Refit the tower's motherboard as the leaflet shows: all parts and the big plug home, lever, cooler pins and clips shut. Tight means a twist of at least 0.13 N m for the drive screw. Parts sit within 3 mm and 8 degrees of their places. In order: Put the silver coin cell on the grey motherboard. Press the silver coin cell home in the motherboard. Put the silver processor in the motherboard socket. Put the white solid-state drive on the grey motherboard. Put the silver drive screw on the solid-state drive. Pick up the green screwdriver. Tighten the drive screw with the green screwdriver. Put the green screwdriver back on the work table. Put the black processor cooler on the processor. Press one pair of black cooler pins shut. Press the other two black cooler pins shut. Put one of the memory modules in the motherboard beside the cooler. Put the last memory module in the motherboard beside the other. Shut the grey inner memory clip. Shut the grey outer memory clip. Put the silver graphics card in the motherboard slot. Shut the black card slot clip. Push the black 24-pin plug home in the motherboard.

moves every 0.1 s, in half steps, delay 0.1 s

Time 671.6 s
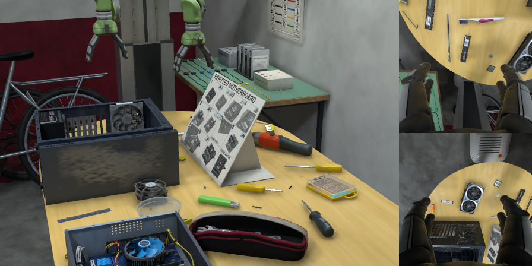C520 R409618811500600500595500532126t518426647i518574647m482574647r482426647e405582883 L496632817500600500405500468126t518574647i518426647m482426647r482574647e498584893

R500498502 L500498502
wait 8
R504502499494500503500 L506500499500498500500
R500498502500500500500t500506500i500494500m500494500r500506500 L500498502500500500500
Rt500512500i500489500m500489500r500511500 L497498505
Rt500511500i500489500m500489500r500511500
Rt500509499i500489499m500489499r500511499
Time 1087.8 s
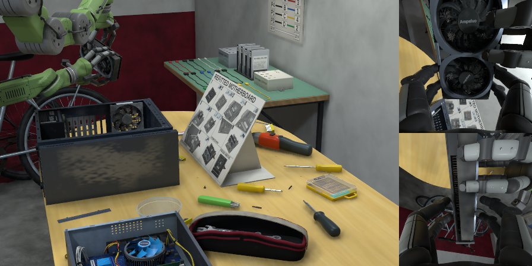C520 R408599762476593529434506425053t518465647i518534647m482535647r482466647e403568673 L417613753566494575524407471089t519554648i518449647m482450647r482554647e307617670

Rt500506500i500494500m500495500r500505500
Rt500506500i500494500m500494500r500505500
Rt500506500i500494500m500494500r500506500
Rt500501500i500494500m500494500r500506500
Ri500494500m500494500r500506500
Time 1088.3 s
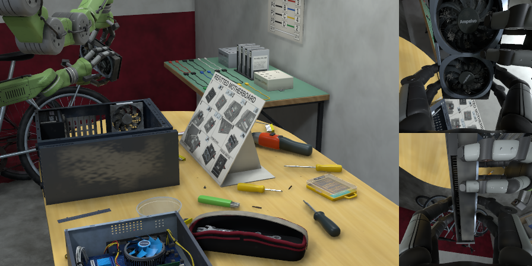C520 R408599762476593529434506425038t518473647i518526647m482528647r482472647e403568673 L417613753566494575524407471089t519554648i518449647m482450647r482554647e307617670

Ri500494500m500499500r500500499
Ri500494499r500500499
Ri500494499 Lt500475498r500453492
Ri500497500
Rt500512497i500485495m500484495r500516496
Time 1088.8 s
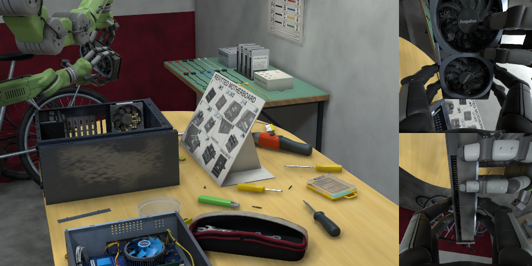C520 R408599762476593529434506425030t518473647i518518647m482525647r482473647e403568673 L417613753566494575524407471088t519554647i518449647m482449647r482554647e307617670

Rt500522492i500472487m500470488r500530489
Rt500529487i500462477m500461480r500540481
hold
Ri500461476m500463481
Rr500538482
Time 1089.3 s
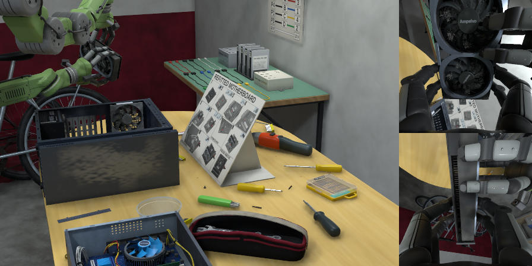C520 R408599762476593529434506425027t518476646i518518647m482522646r482475646e403567674 L417613752566494574524407471088t519554647i518449647m482450647r482554646e307617669

Rt500527489
hold
L499500496t500487501i500523499m500522499r500475500
Lt501500500i500500501m500500501r500500501
Lt500501500i500499500m500499500r500501500
L500498498t500502500i500499500m500499500r500501500
L500498498498500500500t500502500i500499500m500499500r500502500
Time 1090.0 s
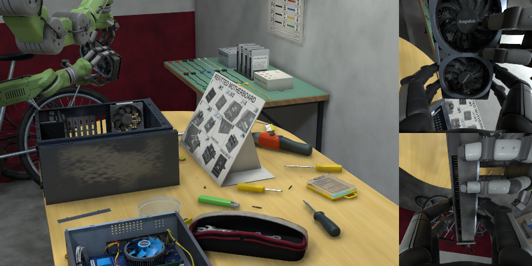C520 R408599762476593528434506425027t518476646i518518647m482522646r482475646e403567674 L417613752566493574524408470093t519555647i518446647m482446647r482555647e307617669

Lt500503500i500499500m500499500r500503500
Lt500507500i500492500m500492500r500509500
Lt500508500i500489500m500489500
Lm500491499
Lt500502499i500497499m500497499
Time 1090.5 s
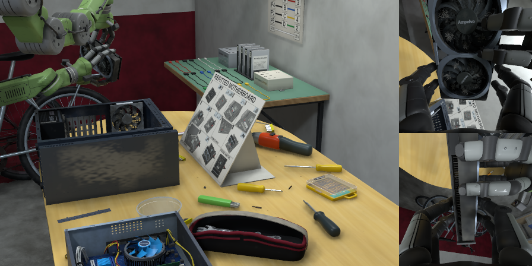C520 R408599762476593529434506425027t519476646i518518647m482523646r482476646e403568673 L417613753566494575524407471111t519564647i518437647m482437647r482563647e307617670

hold
Li500501500
Ri500460475
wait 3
L487500482
L466502459
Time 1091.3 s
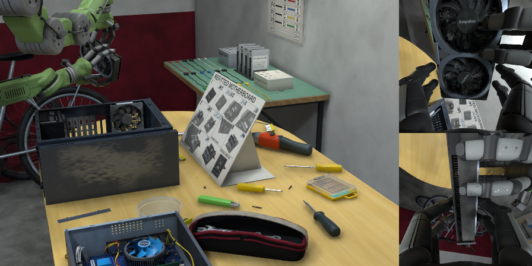C520 R408599762476593529434506425027t519476646i518518647m482522646r482476646e403568673 L417613752566494575524407471112t519564646i518436647m482436646r482564647e307617669

L451502442
L446502436
L457502451
L480500477
hold
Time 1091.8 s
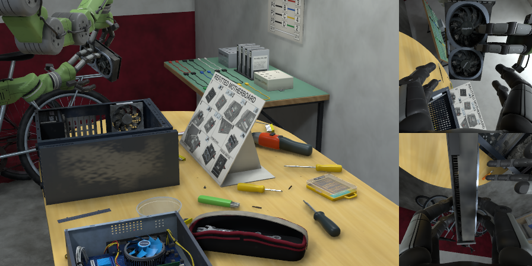C520 R408599761476593529434506425027t519476646i518518647m482523646r482476646e403568673 L405614739567495574524407471112t519564646i518436647m482436646r482564647e292615664

hold
hold
hold
hold
hold
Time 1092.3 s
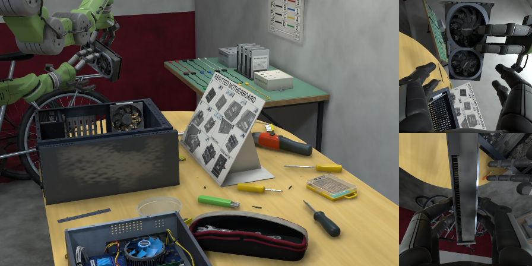C520 R408599762476593529434506425027t519476646i518518647m482523646r482476646e403568673 L405614740566494575524407471112t519564646i518436647m482436646r482564647e292615664

hold
hold
Rt500526489i500459474r500537483
R501494496 L491492493501500504500
L471480485500498512500
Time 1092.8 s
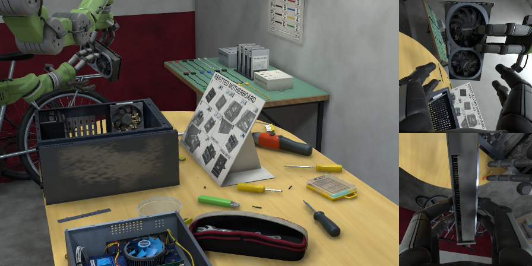C520 R408599762476593529434506425027t519476646i518518647m482522646r482476646e403568674 L405614740566494575524407471112t519564646i518436647m482436646r482564647e292615664

L454466482499498518500
L447458485498500525500
L440448494495500531500
L436436503493498540500
R504500479498504500500 L435426509492498548500
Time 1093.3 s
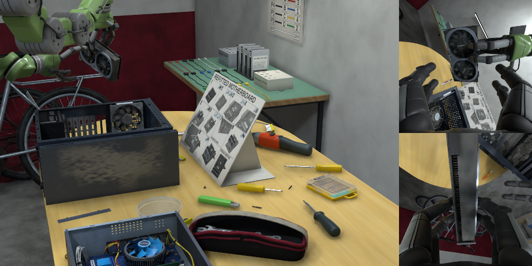C520 R408599762476593529434506425027t519476646i518518647m482522646r482476646e403568673 L391604738565512575546415475112t519564646i518436647m482436646r482564647e282608659

R512514439487516498500 L438420515494498556500
R518526404479526496500 L441414521495498562500
R519530387477530496500 L446416530498496567500e600502548
R518534385477530494500 L457424542502494569500r500499500
R521538387474532492500 L476440559503492562500
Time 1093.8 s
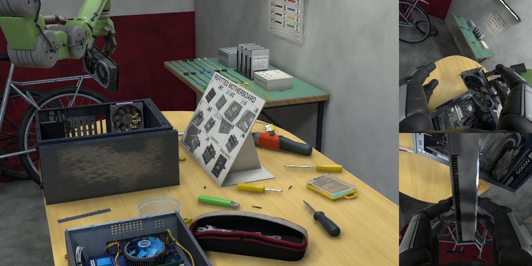C520 R412605741483597520420499439027t519476646i518518647m482522646r482476646e402576663 L374583745546547575584451479112t519564646i518436647m482436646r482565647e293600658

R520542391474532492500 L492458572499490555500
R517550400476530492500e492508465 L512474581491490544500e609456587
R513560412478528492500 L529486584483492531500
R511570437484524493500e491520471 L540496580476494516500e600462598
R507578458487518494500 L545504569471494507500e584462595
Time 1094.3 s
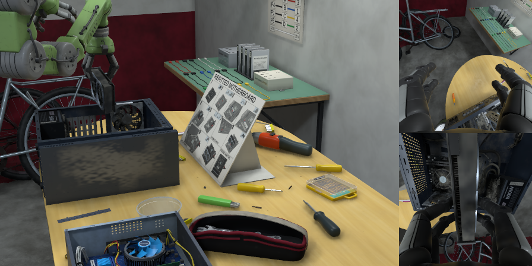C520 R416617716493600506407496462027t519476646i518518647m482522646r482476646e398584645 L375576763520565573598486486112t519564646i518436647m482436646r482564647e321588680

R500574480491512495500 L546508563468496502500
R497566494495508497500i500459473 L544512553465500500500
R497548505 L540516544466502502500
R497534505500502498500 L537518536468502504500
R497526505 L531518529474502504500
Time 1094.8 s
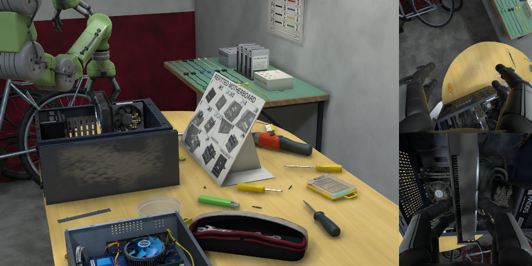C520 R417637712496600500404496473027t519476646i518518647m482523646r482476646e396594641 L388580779516586549599487491112t519564646i518436647m482436646r482564647e338575702

R496522503 L528518521477502506500
R498510500 L525518516479502508500
L524520512479504508500
L524522508479506508500
L523520506479506508500
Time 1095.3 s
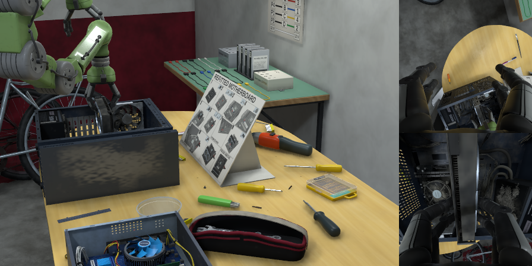C520 R417642713497600500404497473027t519476646i518518647m482523646r482476646e396597641 L396587784510596525599492491112t519564646i518436647m482436646r482564647e346564714

R500496498 L523520504479506510500
L524522500479506510500
Re502454500 L526522496479506510500
R499496496 L523520494481506507500
Re498454500 L513510494489504504500
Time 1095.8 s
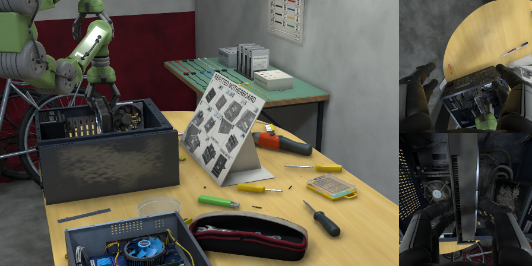C520 R417642713497600500404497473027t519476646i518518647m482523646r482476646e396597641 L403594785501600503599500486112t519564646i518436647m482436646r482564647e354553724

Ri501459472r501536484e500454500
hold
hold
hold
hold
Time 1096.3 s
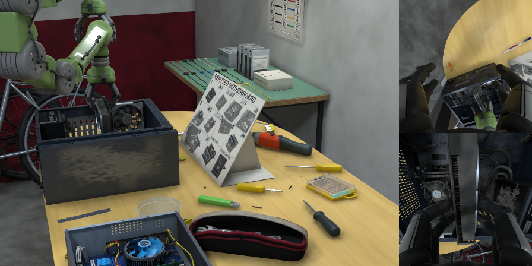C520 R417642713497600500404497473027t519476646i518518647m482522646r482476646e396597641 L404595784500600500599500485112t519564646i518436647m482436646r482564647e356551726

Re500454502
R500494500 L497496496
Re502452502
hold
Re502454500
hold
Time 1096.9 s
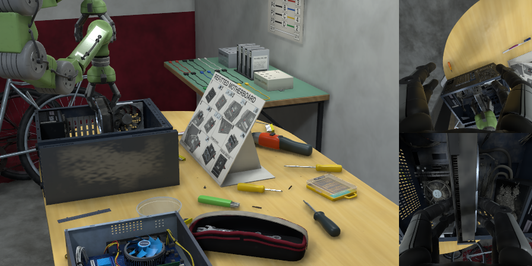C520 R417642713497600500404497473027t519476646i518518647m482522646r482476646e396597641 L404595784500600500599500485112t519564646i518436647m482436646r482564647e356551726

hold
R500498498
R498514500t499526490i501458471m501463481r501536484
R494530503
R493538507
R494536511502500500500
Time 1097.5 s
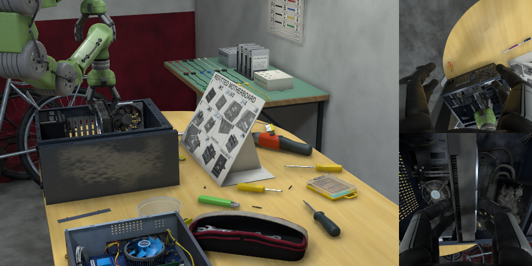C520 R417646714497600500404497473027t518475647i518518647m482522646r482476646e396598641 L404595784500600500599500485112t519564646i518436647m482436646r482564647e356551726

R495530517
R494522521504500501500
R495514519
R496510513
R497502507
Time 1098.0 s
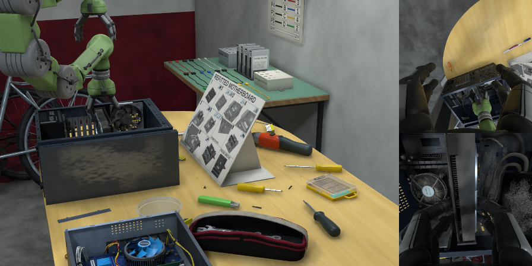C520 R415655719496600502404496473027t518475647i518518647m482522646r482476646e396600644 L404595784500600500599500485112t519564646i518436647m482436646r482564647e356551726

hold
hold
hold
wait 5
R500500498
R500504498500502498500
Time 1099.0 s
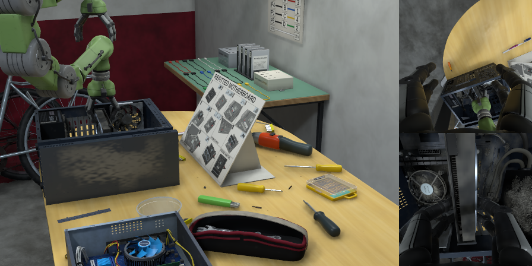C520 R415655720496600502404496473027t518475647i518518647m482522646r482476646e396600645 L404595784500600500599500485112t519564646i518436647m482436646r482564647e356551726

R500504498
R500502498
R495502495
R493502493
R491500493
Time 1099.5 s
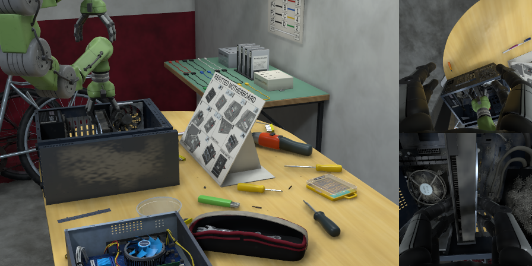C520 R415657721497600502403497474027t518475647i518518647m482522646r482476646e395601645 L404595784500600500599500485112t519564646i518436647m482436646r482564647e356551726

R489500494
hold
hold
hold
hold
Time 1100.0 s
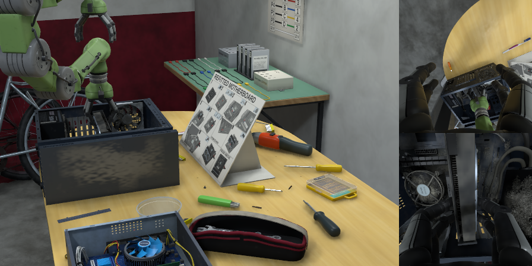C520 R413657720497600502403498474027t518475647i518517647m482523647r482476646e395601644 L404595784500600500599500485112t519564646i518436647m482436646r482564647e356551726

R497496496
hold
R501496494
R505496491t501527489i500459471r500535485
R505496491
R503496493
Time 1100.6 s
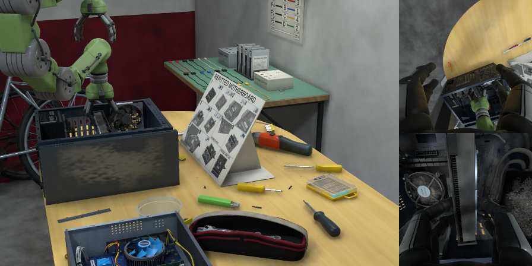C520 R414658719497600502403498474027t518475647i518518647m482523647r482476646e395602643 L404595784500600500599500485112t519564646i518436647m482436646r482564647e356551726

R502498500496500501500
R503502504494500499500
R501504506491500497500
R499504506493500497500
R499502504
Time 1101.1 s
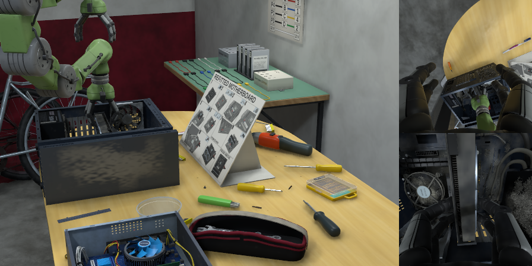C520 R414659720497600498403497474027t519475647i518518647m482523646r482476646e395600646 L404595784500600500599500485112t519564646i518436647m482436646r482564647e356551726

hold
hold
hold
hold
R502504500
R502510498
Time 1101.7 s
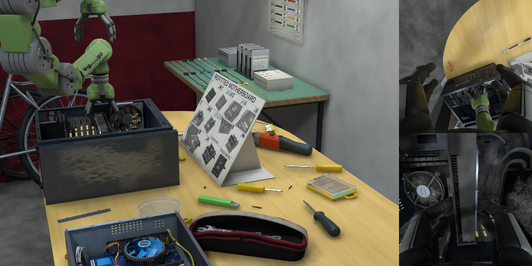C520 R414659721497600497403497474027t519475647i518518647m482523646r482476646e396600647 L404595784500600500599500485112t519564646i518436647m482436646r482564647e356551726

R500516498
R500522498
R500526498t500527488i500462478m500462481r500537483
R500530498
R500532498
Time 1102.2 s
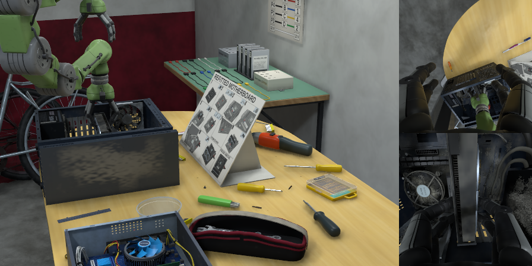C520 R414659721498600499403498474027t519476646i518519647m482523646r482476645e396600648 L404594783500600501599500485112t519564646i518436647m482436646r482564647e356551726

R499532496496502501500
R497530494
R497530492
R497532492
hold
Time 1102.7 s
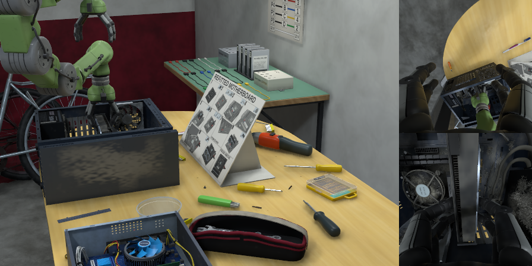C520 R415660721497600498404497474027t519477645i518519647m482523646r482477645e396600648 L404594784500600501599500485112t519564646i518436647m482436646r482564647e356551726

hold
hold
R497520492t500514496i500478491m500479493r500519494
R496512490t500499500i500499500m500499500r500501500
R496510490i500501500m500501500r500499500
Rt500499500i500502500m500501500r500499500
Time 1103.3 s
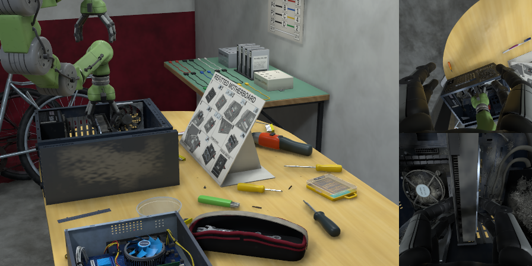C520 R415660721497600498404497474028t519475646i518519647m482525647r482476645e396600648 L404595785500600500599500485112t519564646i518436647m482436646r482564647e356551726

R496506490t500499500i500503500m500501500r500499500
R497498492t500498500i500504500m500501500r500498500
R498478490t500491500i500514500m500509500r500491501
R500456490t500487501i500515500m500510500r500488501
R502446489
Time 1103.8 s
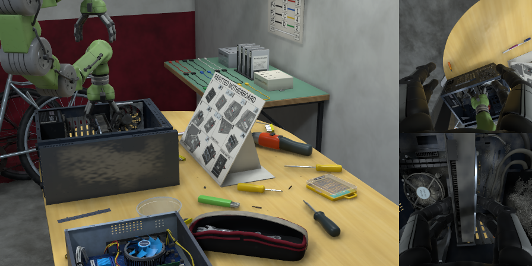C520 R414660720497600497403497474038t519471646i518524647m482528647r482471646e395600647 L404595784500600500599500485112t519564646i518436647m482436646r482564647e356551726

R502450489t500497500r500497500
R501468492t500502500
R501488496t500503500
hold
hold
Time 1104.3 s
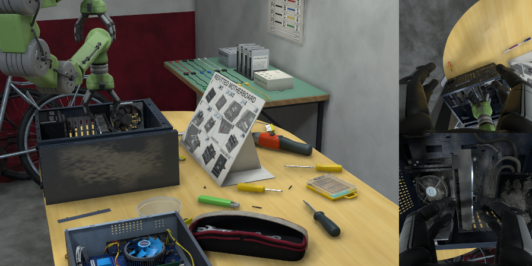C520 R415650718498600497403497475057t519463647i518536647m482536647r482464646e396598646 L404595784500600500599500485112t519564646i518436647m482436646r482564647e356551726

hold
hold
R497500496
R499502496
hold
hold
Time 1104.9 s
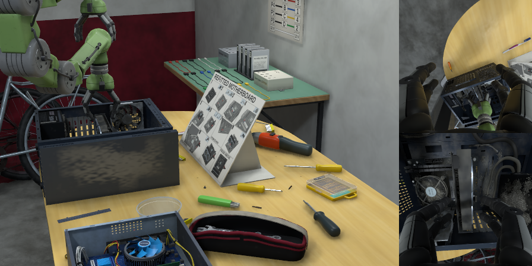C520 R415650718498600497403497475056t519464647i518536647m482536647r482464646e396598646 L404595784500600500599500485112t519564646i518436647m482436646r482564647e356551726

hold
R523486478500502500500t500506500i500494500m500494500r500505500
R547472457500506498500t500511500i500488500m500489500r500511500
R567464444501514496500t500512500i500488500m500488500r500512500
R577464440503522493500t500512500i500487500m500488500r500512500
R579482443503528493500t500503499i500495498m500496499r500503499
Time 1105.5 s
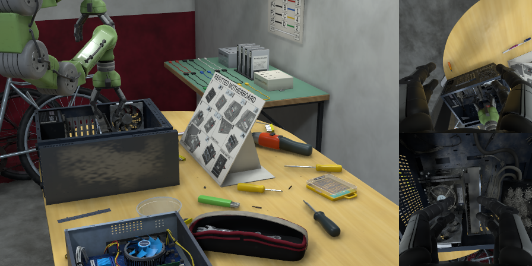C520 R424645711499600498402498480038t519473647i518527647m482527647r482472646e398598641 L404595785500600500599500485112t519564646i518436647m482436646r482564647e356551726

R575506450501528494500t500511496i500483494m500484495r500516495
R557534466501522496500t500503500i500497500m500496500r500503500
R539556479501514496500r500502501
R523558490499508496500t500501500i500497500m500497500r500503500
R511550494t500513495i500480492m500480492r500520493
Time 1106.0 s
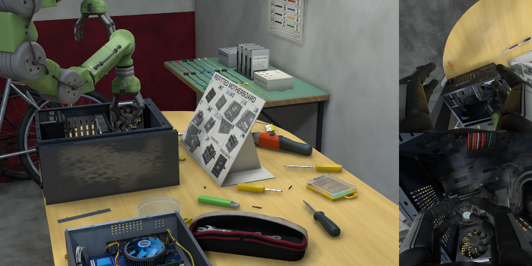C520 R441650700503600500400503501018t519482646i518516646m482516646r482482645e401602634 L404595784500600500599500485112t519564646i518436647m482436646r482564647e356551726

R507544495t500500501i500502501m500502501r500500501
R508540497
R508534499t500492503
R510532498m500505501
R510528498502500500500
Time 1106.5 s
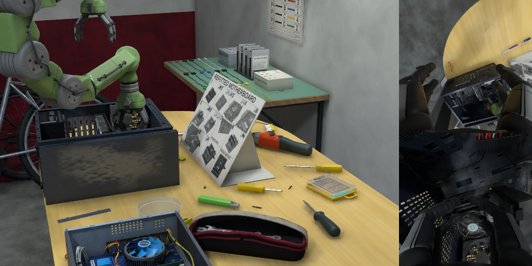C520 R444661700504600499400504502015t519484646i518515646m482515646r482485646e402605634 L404595784500600500599500485112t519564646i518436647m482436646r482564647e356551726

R508524499r500499500
R506514497
hold
hold
R498498498
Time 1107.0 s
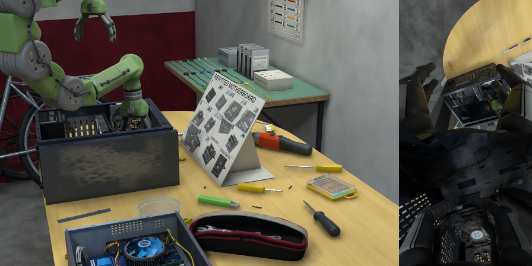C520 R446668700503600500400503503020t519482646i518518647m482518646r482482647e403606634 L404595784500600500599500485112t519564646i518436647m482436646r482564647e356551726

hold
hold
hold
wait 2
Rt500483500i500510500m500510500r500490500
Rt500476503i500512502m500515503r500485503
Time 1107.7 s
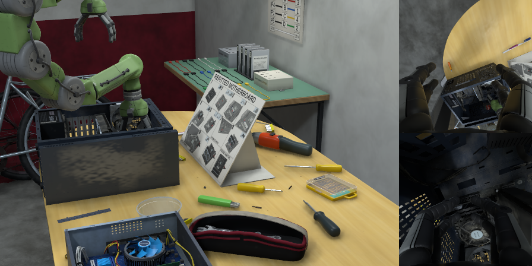C520 R446668700504600500400504502021t519481647i518518647m482518646r482482647e402606634 L404595784500600500599500485112t519564646i518436647m482436646r482564647e356551726

Rt500476502i500512501m500515503r500485503
Rt500476499i500512501m500515502r500485502
Rt500482498i500511500m500516501r500484501
Ri500511499m500516500r500484500
Ri500510499m500516499r500484499
